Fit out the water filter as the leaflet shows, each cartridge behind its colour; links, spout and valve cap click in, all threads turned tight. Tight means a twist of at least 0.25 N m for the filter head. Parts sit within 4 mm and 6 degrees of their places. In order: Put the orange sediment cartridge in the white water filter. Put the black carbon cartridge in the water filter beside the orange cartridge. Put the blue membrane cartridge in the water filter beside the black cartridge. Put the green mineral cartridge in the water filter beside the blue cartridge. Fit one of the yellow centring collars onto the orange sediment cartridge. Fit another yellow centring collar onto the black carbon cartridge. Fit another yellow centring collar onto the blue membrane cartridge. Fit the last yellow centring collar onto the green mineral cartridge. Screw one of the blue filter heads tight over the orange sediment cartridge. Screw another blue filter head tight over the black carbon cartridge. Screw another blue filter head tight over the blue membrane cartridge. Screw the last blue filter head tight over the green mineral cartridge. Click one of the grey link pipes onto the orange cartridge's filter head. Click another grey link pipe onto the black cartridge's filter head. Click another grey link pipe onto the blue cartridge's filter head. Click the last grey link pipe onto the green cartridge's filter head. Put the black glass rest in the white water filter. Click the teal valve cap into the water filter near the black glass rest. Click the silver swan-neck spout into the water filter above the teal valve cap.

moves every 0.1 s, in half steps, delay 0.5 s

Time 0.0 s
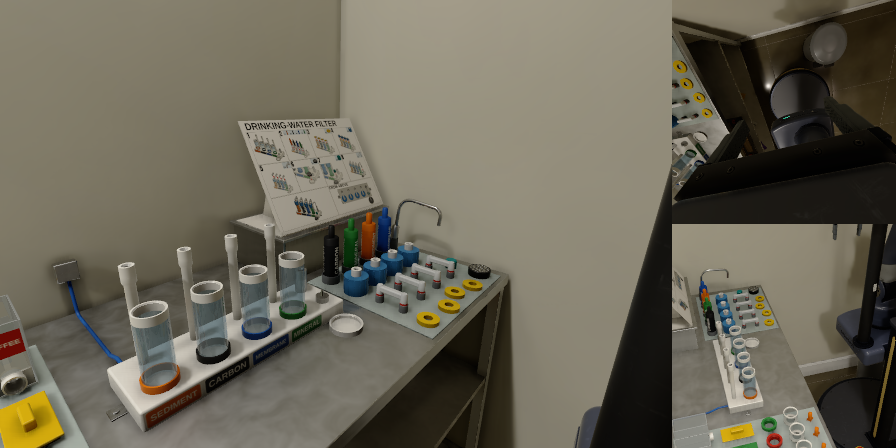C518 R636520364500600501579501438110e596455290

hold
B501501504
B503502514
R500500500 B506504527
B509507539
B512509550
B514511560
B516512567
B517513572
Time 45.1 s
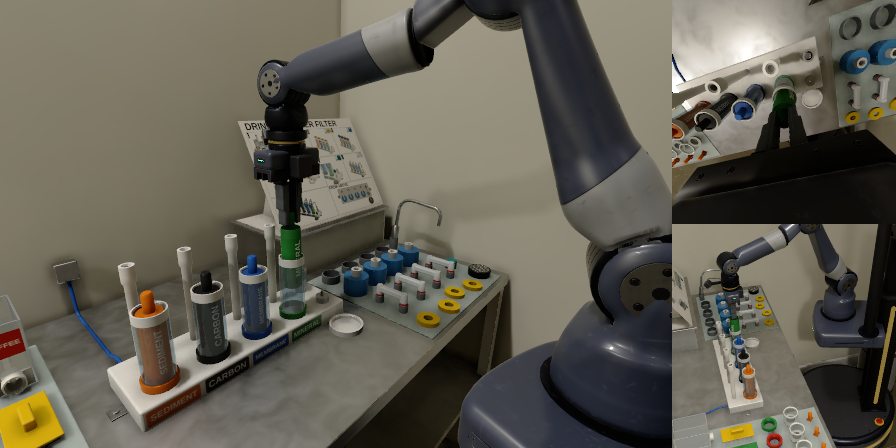C518 R479555409500600499567501574014e549467369

hold
hold
R502500499500500500514
hold
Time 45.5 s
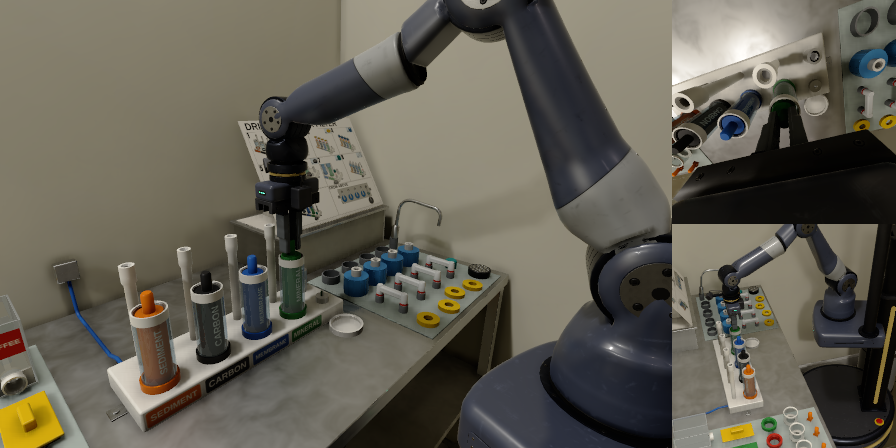C518 R479567409500600499567501574014e545470372

hold
hold
R503488501
R503472501
R509448501
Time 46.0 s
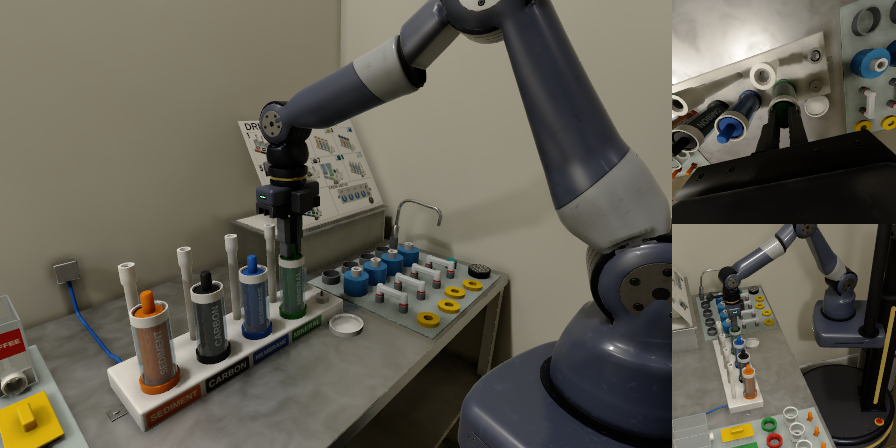C518 R479568409500600499567501574018e545470372

R521424500
R549436503500500500531
R586478506
R606524508
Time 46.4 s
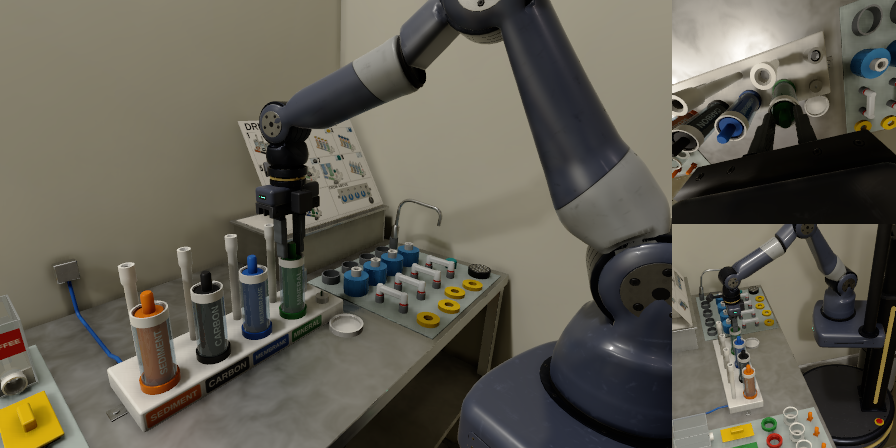C518 R479567409500600499567501574028e545470372

R607554507
R602568509
R599572508
R599572508
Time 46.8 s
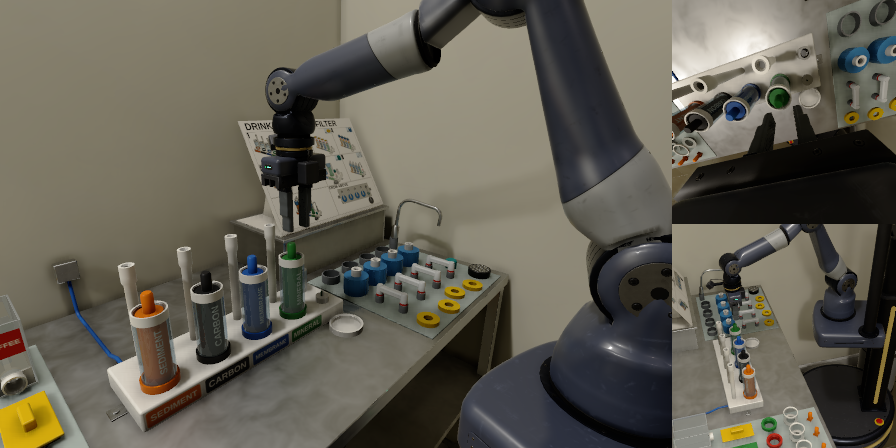C518 R484554409500600499567501574032e552465369

R599572508
R595572507
R597574506
R590572506
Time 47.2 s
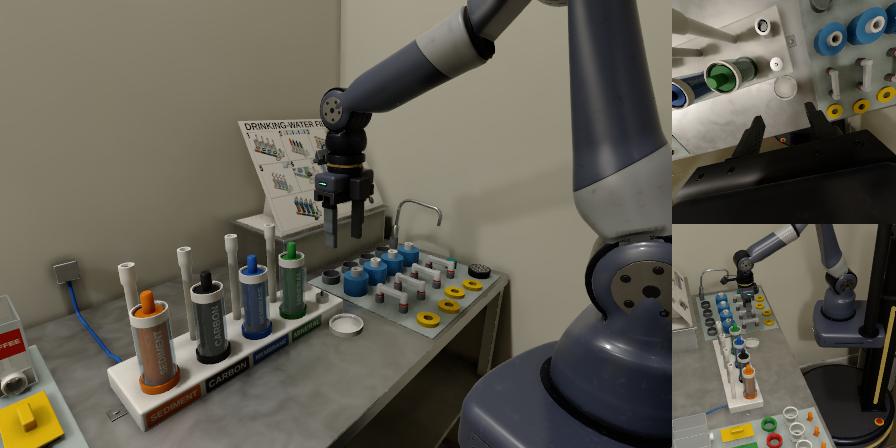C518 R507564411500600499568501574059e563461367

R578566506
R563558505
R537542503
R519526500
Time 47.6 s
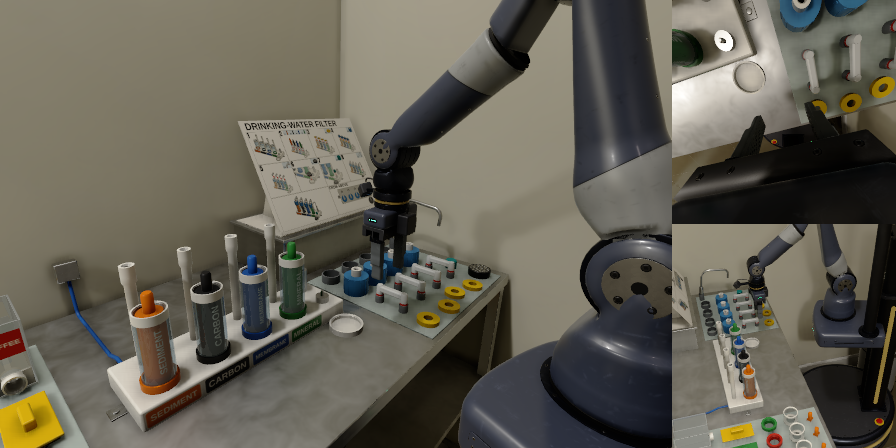C518 R528581413500600499568501574059e567460370

hold
hold
R500498500
R500500500501500502500
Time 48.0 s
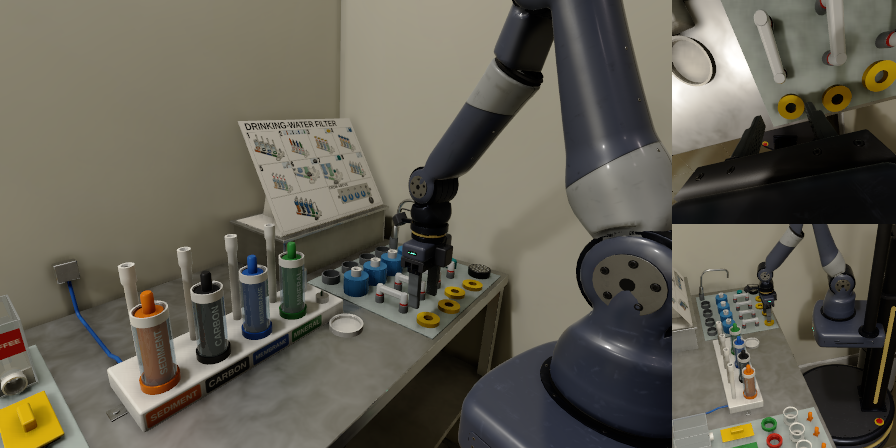C518 R546596414500600500568501574059e568463380

hold
hold
R502514499
R502528499
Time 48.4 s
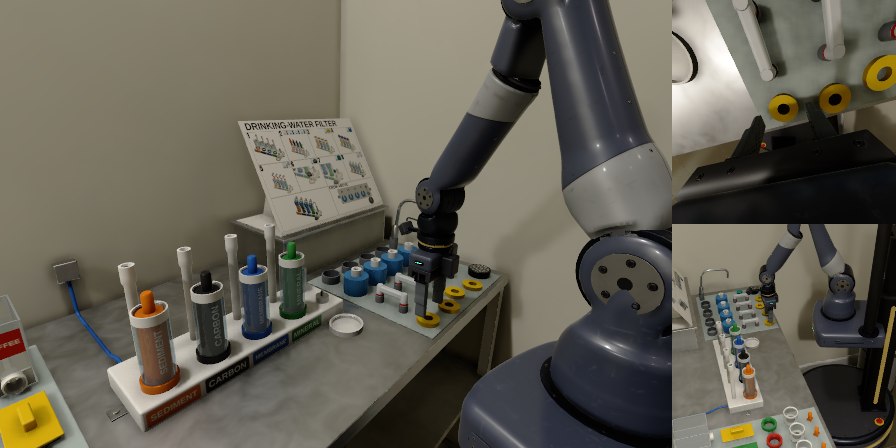C518 R548599414500600500568500574059e568465382

R502532499
R502524499
R501514497
hold
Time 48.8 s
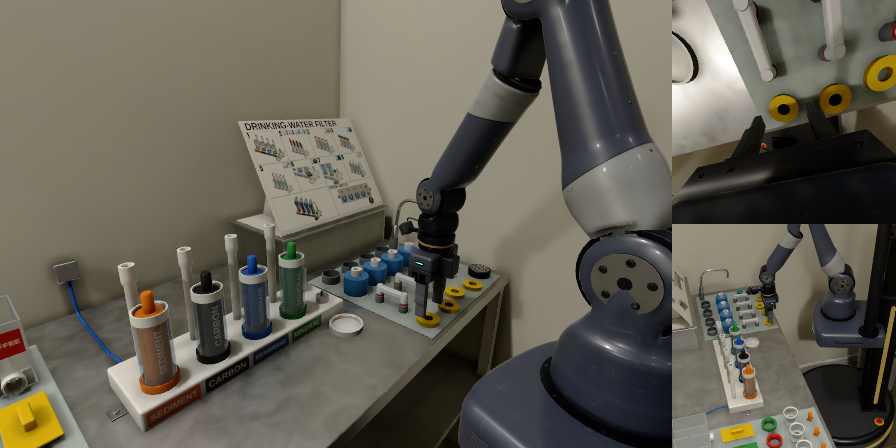C518 R548599414499600500568500574059e568465382

hold
R502498499500500500460
R502498499500500500460
R500500500500500500460
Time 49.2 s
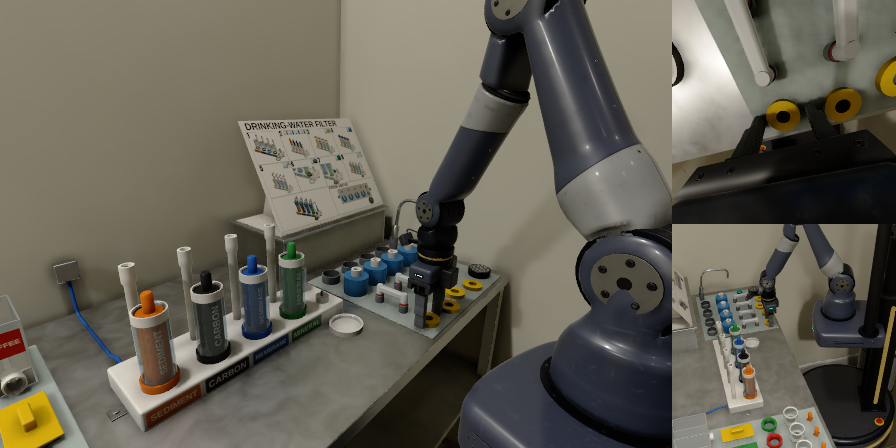C518 R548606414499600500568500574059e565468388

R500500500500500500460
R500500500500500500490
R502500499500500500490
R502500499500500500490
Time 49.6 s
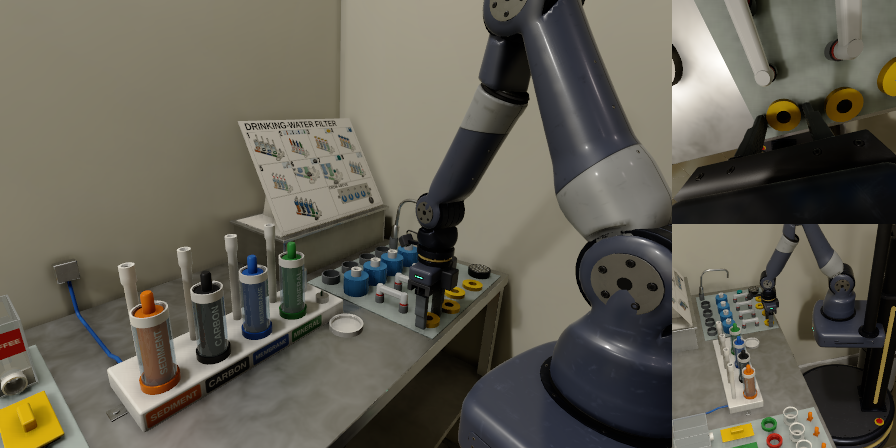C518 R548606414499600500568500574049e565469388

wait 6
R500500500
hold
hold
R489484493
R475466483
R452452463
R428444446
R409444435
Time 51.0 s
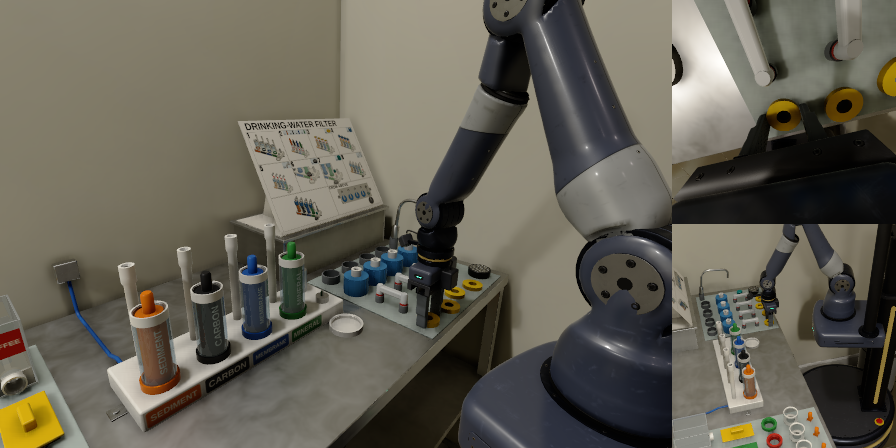C518 R548606414500600500568500574045e564469388

R403448433
R400448432
R399448434
R396450437
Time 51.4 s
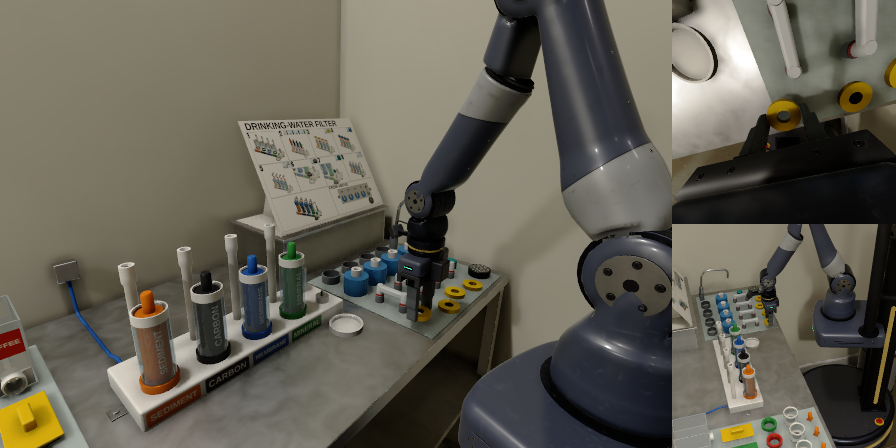C518 R540598408500600500568500574045e564465380

R395452442
R392450445
R390450447
R390452452
